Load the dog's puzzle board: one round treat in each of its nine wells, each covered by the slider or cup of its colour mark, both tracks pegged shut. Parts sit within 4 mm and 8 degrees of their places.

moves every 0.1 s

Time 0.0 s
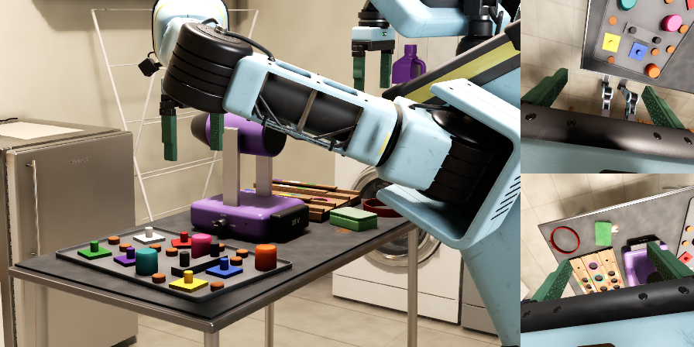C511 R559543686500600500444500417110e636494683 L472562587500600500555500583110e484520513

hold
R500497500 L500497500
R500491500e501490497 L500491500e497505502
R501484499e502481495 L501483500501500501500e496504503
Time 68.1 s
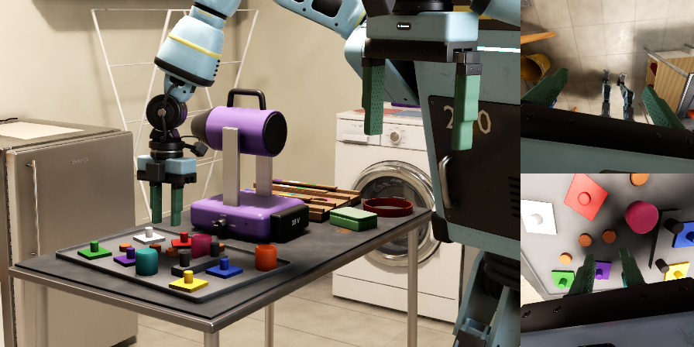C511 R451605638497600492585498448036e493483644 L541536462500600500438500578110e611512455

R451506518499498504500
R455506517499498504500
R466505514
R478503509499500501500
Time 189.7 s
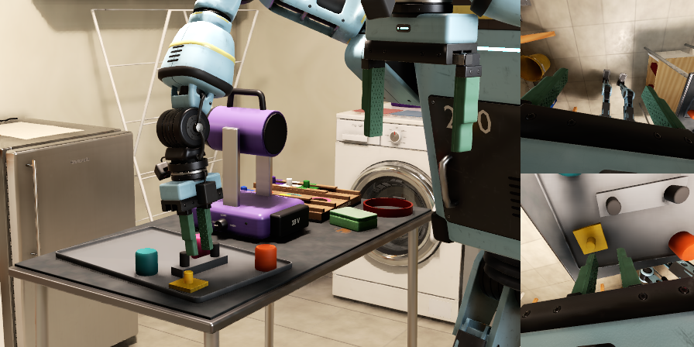C511 R473606595512599494558498581030e491486630 L541536462501600500438500578110e611512455

R487503488499497503500e496510500
Re498505500
R499500499
hold
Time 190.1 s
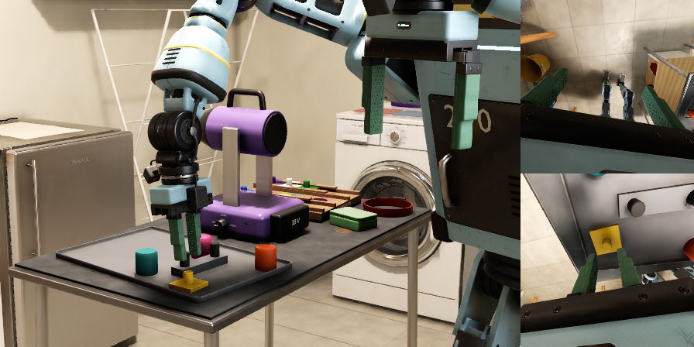C511 R469607592510599493556500583030e490489630 L541536462500600500438500578110e611511455

hold
hold
R500509500
R500517500e494516503
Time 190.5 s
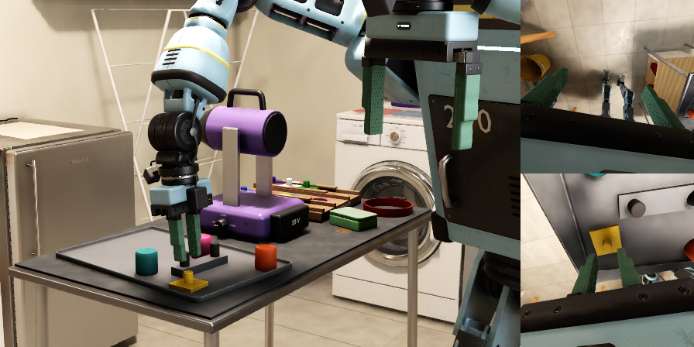C511 R469608592509599493556501583030e489489629 L541535462500600500438500578110e611511455

R500519500e493520507
R500516500e494519507
R499510499
R500507501
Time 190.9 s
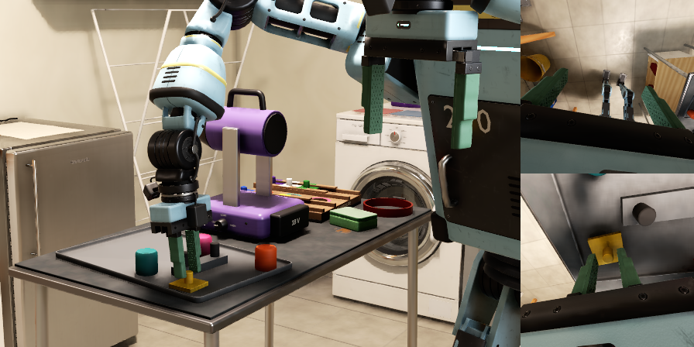C511 R469615592510599493556500583030e487496632 L541535462500600500438500578110e611511455

R500504500e499505506
Re499505508
R500501500
hold
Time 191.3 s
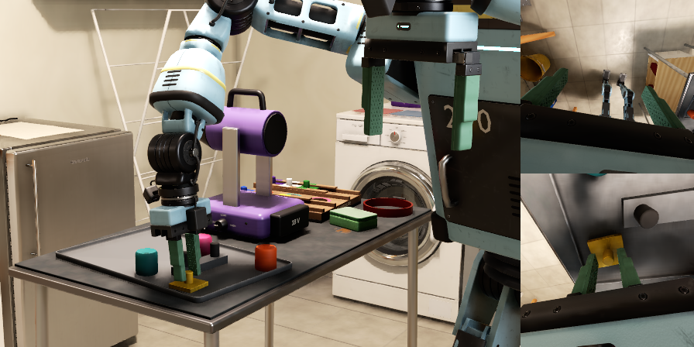C511 R469616592509599493556501583030e486498633 L541536462500600500438500578110e611511455

hold
R500500500500500500479
hold
hold
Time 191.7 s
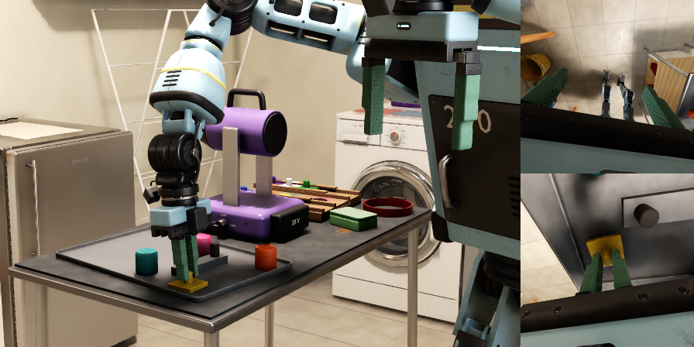C511 R469616591509599493556501583015e486498633 L541535462500600500438500578110e611511455

hold
R500499500
R500492500e501497508
R502483501e503493516
R508472506499502499500e507487529
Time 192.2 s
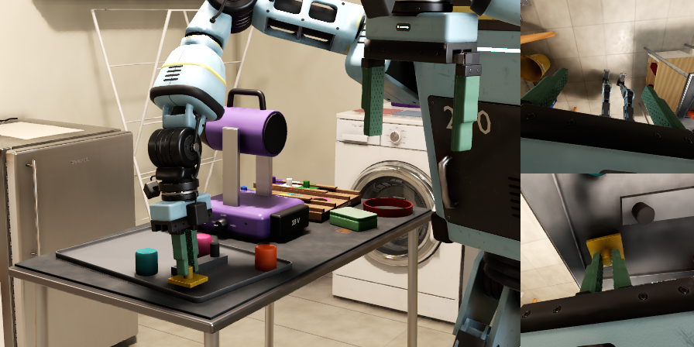C511 R469613592509599493556500583015e487497637 L541536462500600500438500578110e611511455

R516463510499504498500e512478534
R528467517499506497500e515476535
R536476523499507496500e517478534 Le501498500
R541486527497509494500
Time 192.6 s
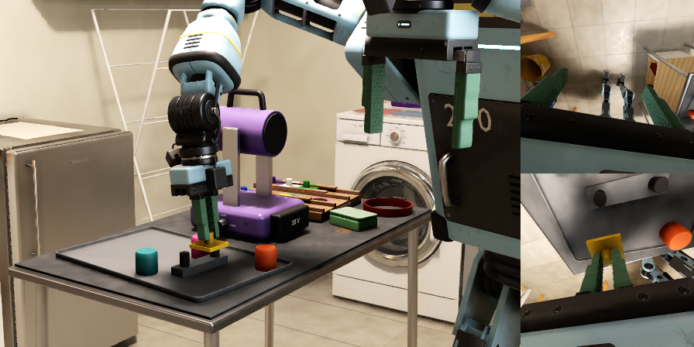C511 R480599599512599490563500578015e493487652 L541535462500600500438500578110e612510455

R545494528496511491500
R544495527495512491500
R545499528496512491500
R546502527496512490500
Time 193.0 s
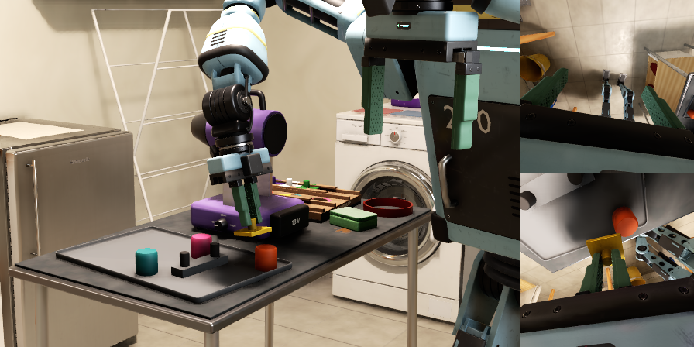C511 R499597612522596481575496566015e502485670 L541535462500600500438500578110e612511455

R545503526497513490500
R544506528497513490500
R543508529498513491500
R541509531500513492500
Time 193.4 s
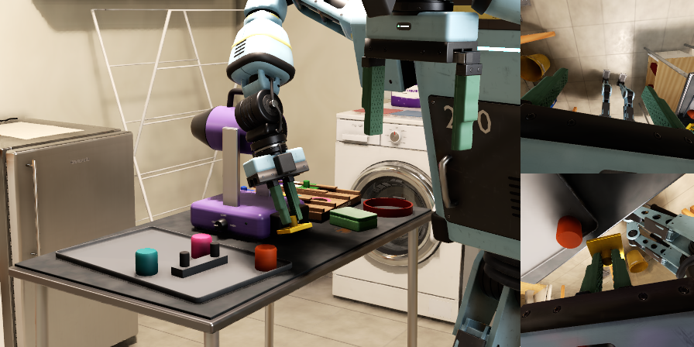C511 R518599624530591471586488550015e510485681 L541536462500600500438500578110e612511455

R540508534502514492500
R537508536503514493500
R535507539504514494500
R533505543506514495500
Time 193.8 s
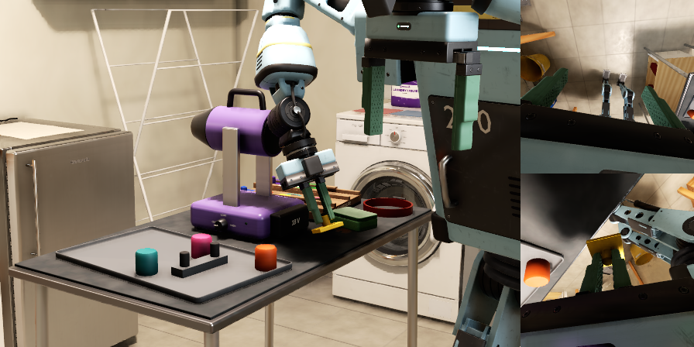C511 R533603640532589467593477530015e516483686 L541536462500600500438500578110e612511455

R529503544507514496500
R524501547509515498500
R520500549510515499500
R515499550510515501500
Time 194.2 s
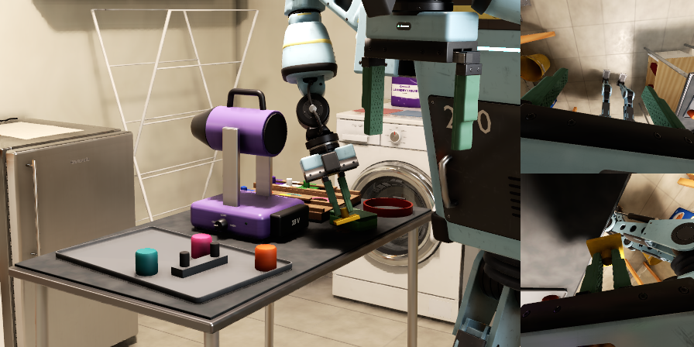C511 R544604660528592471596473506015e527478691 L541536462500600500438500578110e612511455

R511498550511514502500
R506498550511514503500
R501497549511514504500
R496497550511513505500
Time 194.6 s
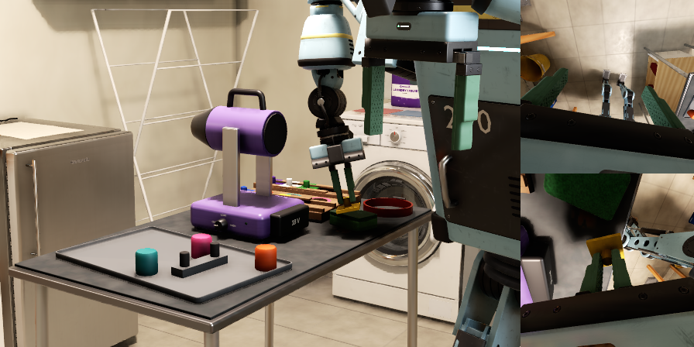C511 R546603681518596481596479481015e539473695 L541536462500600500438500578110e612511455

R491497550511512505500
R486497548510512506500e518496504
R483498547511512507500e515499504
R481500546510512506500e508503504
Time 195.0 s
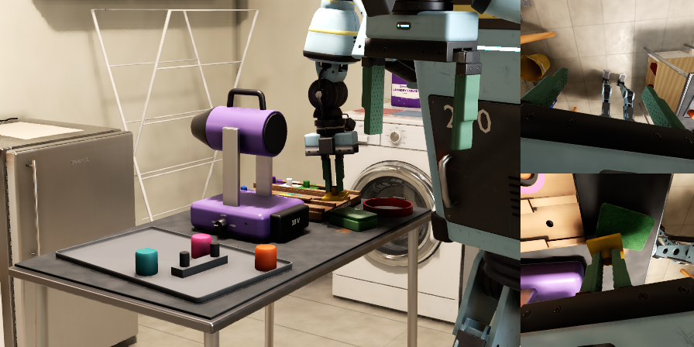C511 R540602703506600494592492461015e547471696 L541535462500600500438500578110e612511455

R480502542508510505500
R483502532505507504500
R489502521503505502500
R495502510
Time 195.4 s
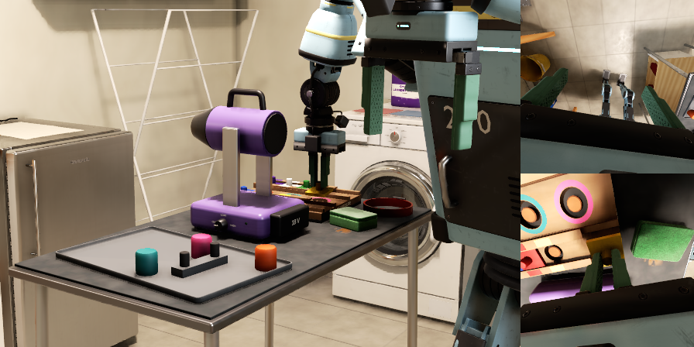C511 R533602717500600501586500450015e548474699 L541535462500600500438500578110e612511455

hold
hold
hold
hold
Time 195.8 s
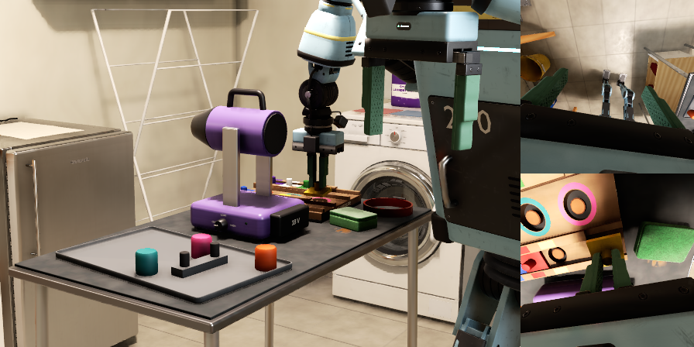C511 R533603717500600502586501449015e548475699 L541535462500600500438500578110e612511455

R500508500
R501516500
R500516500
R500511500
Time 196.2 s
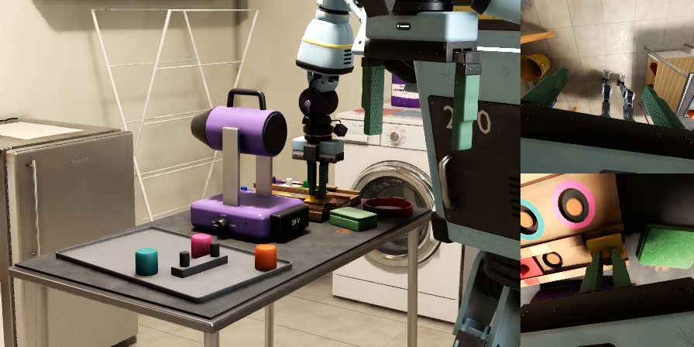C511 R533608717500600501586501449015e546479701 L541535462500600500438500578110e612511455

R500506498
R499502497500500501500
R498500499498500502500
R499501500495500503500
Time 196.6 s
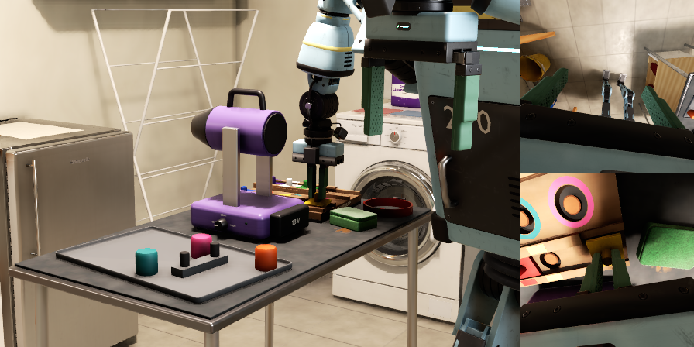C511 R532609717498600499586501449015e546480702 L541536462500600500438500578110e612511455

R500502501493500504500
R501504500493500504500
R501505500495500503500
R501504500497500502500
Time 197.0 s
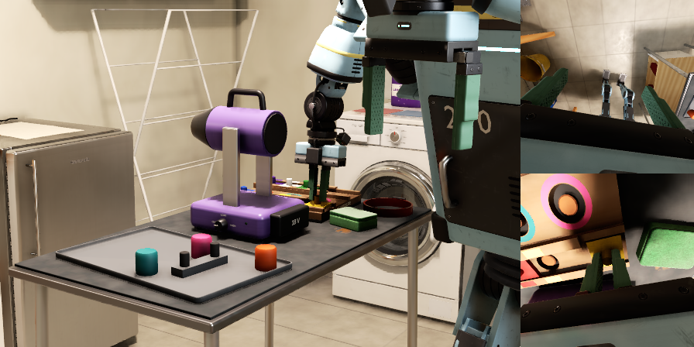C511 R533611717493599491586501449015e558484706 L541535462500600500438500578110e612511455

hold
R500501500499500500500
hold
hold
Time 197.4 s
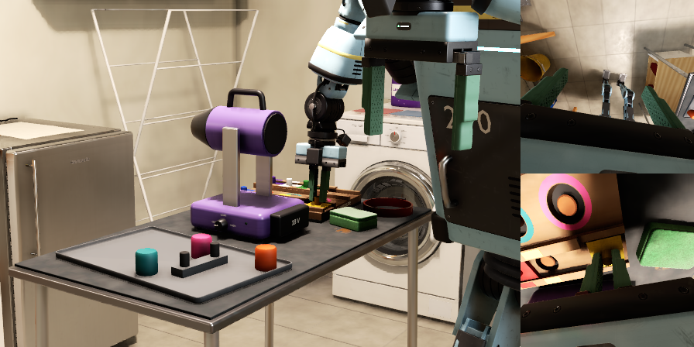C511 R533611717493599489586501449015e560485707 L541536462500600500438500578110e612511455

R500500500500500500510
R500500500500500500506
hold
hold
R499500501
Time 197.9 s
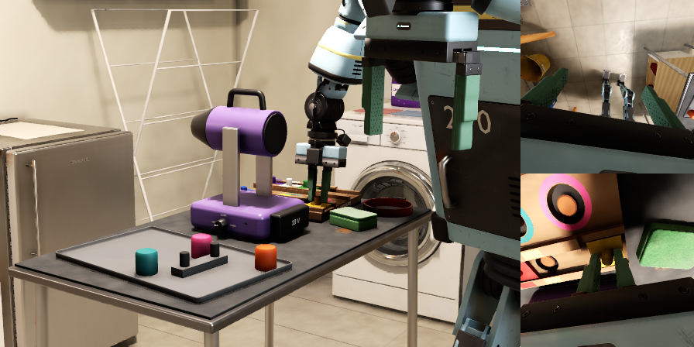C511 R533611717493599489586500449021e560485707 L541535462500600500438500578110e612511455

R494500504
R486500508
R476500515e493508503
R468500520e490512504
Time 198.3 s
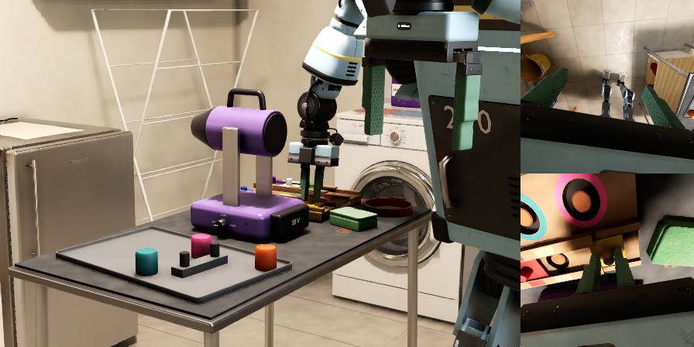C511 R527611721493599489586500449021e558487707 L541535462500600500438500578110e612511455

R464499522e486514504
R464499521
R472500517
R482500511
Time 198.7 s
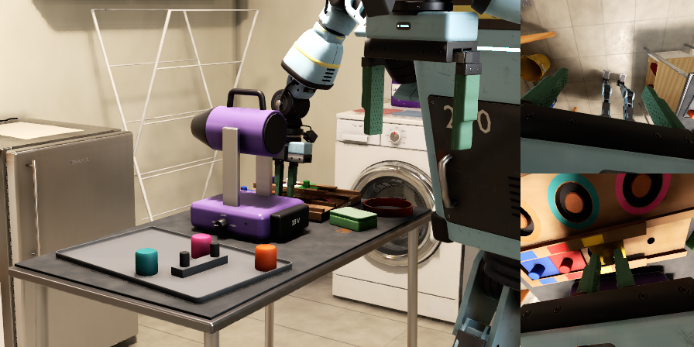C511 R513611729493599489586500449021e552493709 L541536462500600500438500578110e612511455

R491500505
hold
hold
hold
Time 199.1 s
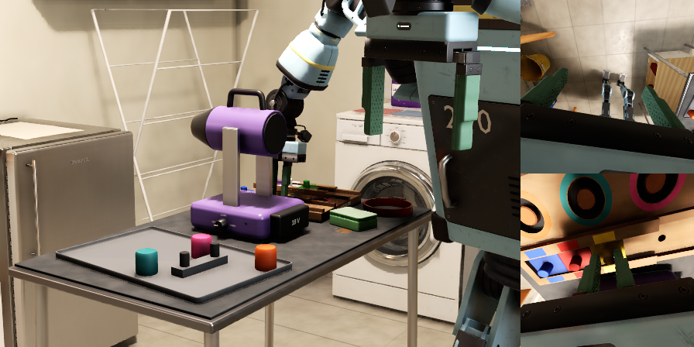C511 R510611730493599489586500449021e550494709 L541536462500600500438500578110e612511455

R500492501
R502484499
R513480490500499500500
R525482480501498499532
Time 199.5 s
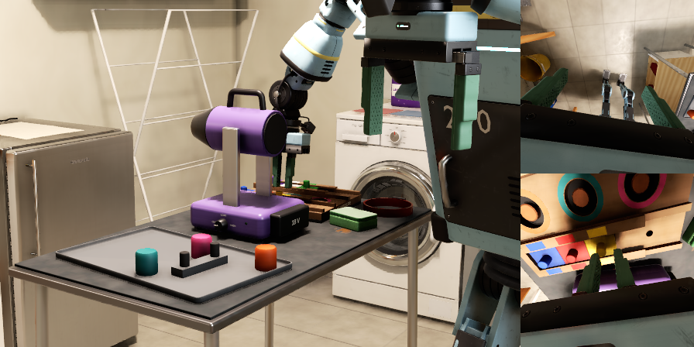C511 R514604728493599490587501450021e553489707 L541535462500600500438500578110e612511455

R534488473501498498500
R538496469500498497500e511478491
R539502466500498496500e505483492
R538505464500497495500
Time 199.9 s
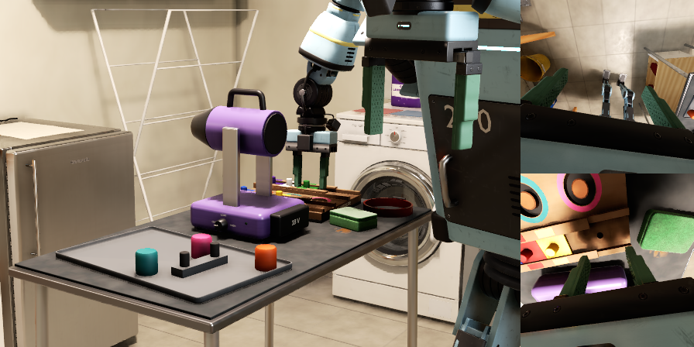C511 R531603714499600491588497453053e557478703 L541535462500600500438500578110e612511455

R535506461500496494500
R530506457499496494500
R522506454498495494500
R515506451498495494500
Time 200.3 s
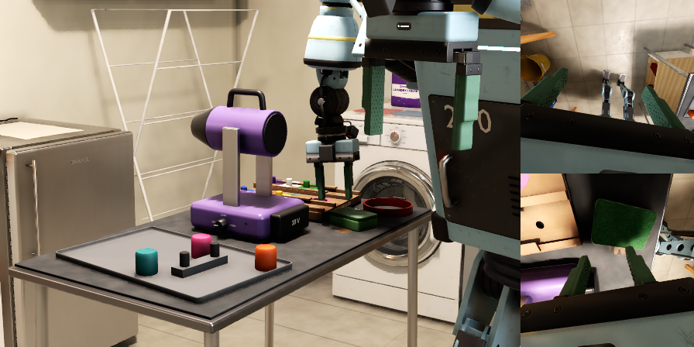C511 R542606695508599490591489460053e545475698 L541535462500600500438500578110e612511455

R506506450498495495500
R497505450497494496500
R488505451497494497500
R482505453497495497500
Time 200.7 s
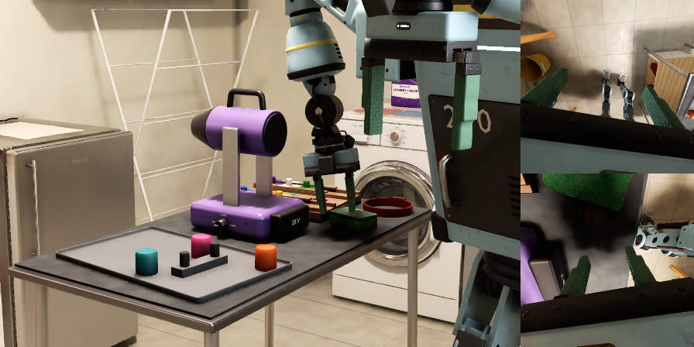C511 R540608674514598488593482468053e522478688 L541535462500600500438500578110e612511455

R477503454497495498500
R473501454497495499500
R472498456498495499500
R470495458498496499500
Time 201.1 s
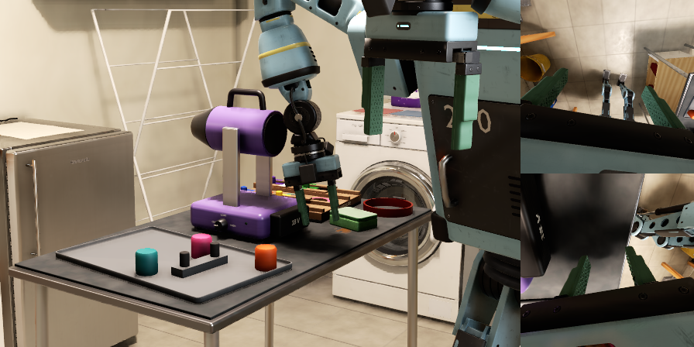C511 R529608654518597486595479475053e506480672 L541535462500600500438500578110e612511455

R469492458499496500500
R468490458500497500500
R469489460502497500500
R469489462502497501500
